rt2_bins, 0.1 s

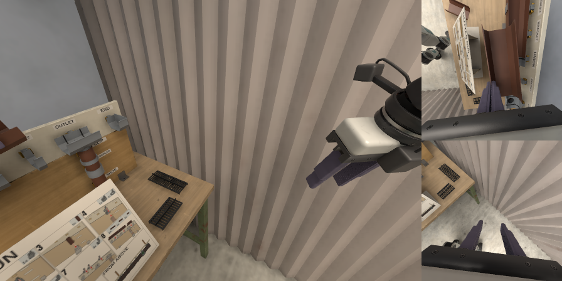R 386 -279 395, 34 0 -94, -1 -100 0, 52. L 505 417 455, 15 1 -99, 49 87 9, 1. Base. Camera 160 -10 658, 83 -9 -55, -11 -99 0

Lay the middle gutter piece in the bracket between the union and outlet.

0 128 128 128 128 128 128 152 128 128 128 128 128 128 255 140 128 122
